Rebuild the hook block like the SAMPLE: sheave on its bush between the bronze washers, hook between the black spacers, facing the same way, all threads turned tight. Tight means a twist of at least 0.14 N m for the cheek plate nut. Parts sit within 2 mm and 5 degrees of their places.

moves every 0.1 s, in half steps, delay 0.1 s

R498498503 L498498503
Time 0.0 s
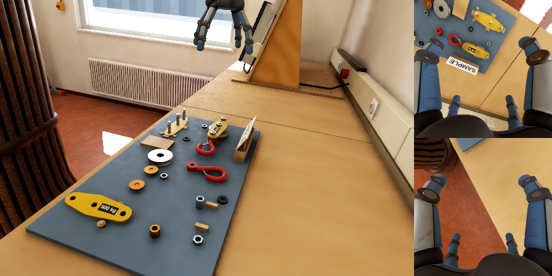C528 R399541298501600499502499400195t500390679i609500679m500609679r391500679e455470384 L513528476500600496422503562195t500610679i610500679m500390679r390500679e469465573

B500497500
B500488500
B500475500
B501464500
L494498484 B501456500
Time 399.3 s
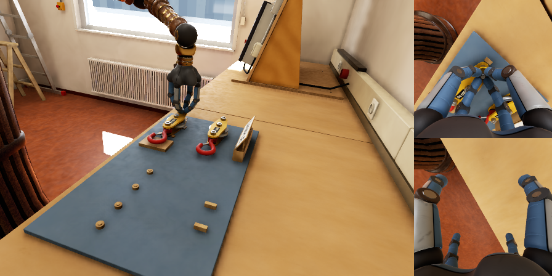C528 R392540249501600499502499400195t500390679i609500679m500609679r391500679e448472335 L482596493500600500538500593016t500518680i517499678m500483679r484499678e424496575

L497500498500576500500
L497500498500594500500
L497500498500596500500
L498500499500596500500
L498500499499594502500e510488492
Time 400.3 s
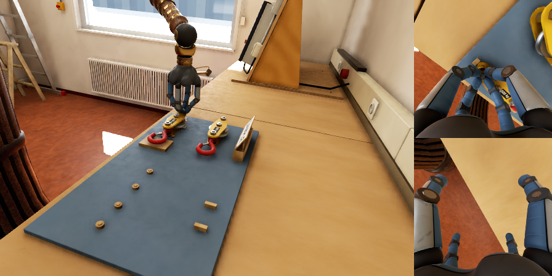C528 R392540249501600499502499400195t500390679i609500679m500609679r391500679e448471335 L482596493500600501593500463016t500518680i517498678m500483679r485500678e428485573

L497500498499594502500i487506493r514500492
L493502495499594502500i493502496r517503490
L495504497499594502500t500492496i494497497m495507497r511502494
L497506498499592502500t500496499i499497500m496504499r503502499
L497506498499592502500t500499500i497498499m496505498r503501499
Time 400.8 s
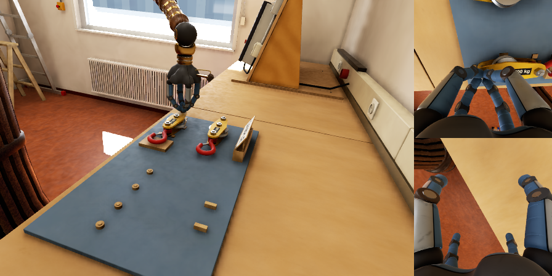C528 R392540249501600499502499400195t500390679i609500679m500609679r391500679e448471335 L482595493501600500530500405005t500511676i512502676m504486677r487499676e429479572

L496506499500592500500i496500498m497507497r505501498
L496508499500592500500t500498499i495500497m497508496r506501497
L497506500499592502500t500498498i494500496m497509495r508501496e507502493
L497506500500592503500t500497498i493500495m497510494r509501495
L498506499500592500500t500496498i492500495m497511494r510501494
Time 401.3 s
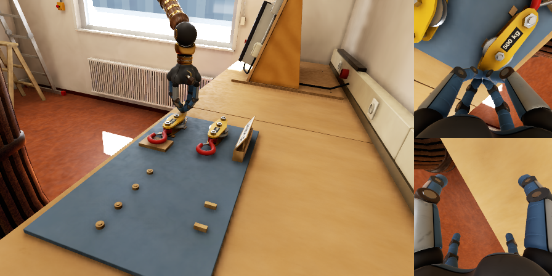C528 R392541249501600499502499400195t500390679i609500679m500609679r391500679e448472335 L482595493500600500445500417005t500510676i512500676m503486677r487499676e430476570

L497506498500592500500t500495497i490499494m498512493r511500493
L497506498500592500500m498512493
L497506500499592502500
L497506500499590502500
L498506499500562500500
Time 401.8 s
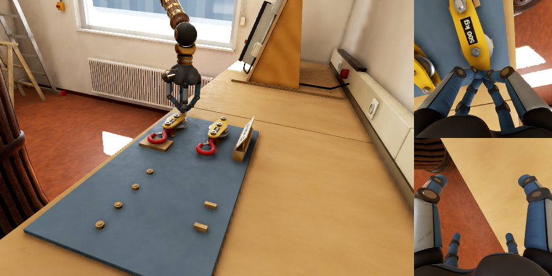C528 R392540249501600499502499400195t500390679i609500679m500609679r391500679e448472335 L482595493500600500400500490005t500511676i512500676m502486677r486500676e432472569

hold
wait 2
Lt500498498i494500496m498507495r507500495
Lt500507501i505500500m498497499r497500499
Lt500514503i513499503m498488502r489500502
Lt500516504i515499504m498486503r487499503
